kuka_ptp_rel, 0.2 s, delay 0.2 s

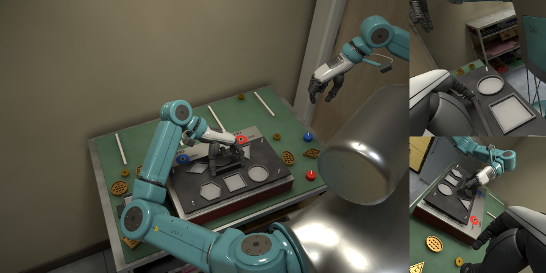R joints 117 55 -76 106 117 -76 -19, 478 -171 1047, 0 0 -100, 25 97 0, 14, tips 15 26 124, 15 68 125, 6 43 74. L joints 76 38 -44 97 113 -100 -23, 438 146 937, -42 -2 -91, 1 100 -3, 51, tips 15 -1 126, 15 -89 126, 6 -45 63. Torso joints 186. Base. Camera -77 405 1683, 64 -24 -73, -38 -92 -3

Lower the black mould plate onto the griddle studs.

R: PTP_REL {A1 -1.31, A2 1.60, A3 -0.04, A4 3.07, A5 -0.71, A6 1.44, A7 0.35}
R: GRIP(28.0)
L: GRIP(55.3)
L: SET_thumb({thumb_x -0.4, thumb_y 2.1, thumb_z -0.3})
L: SET_index({index_x -0.3, index_y -2.5, index_z -0.2})
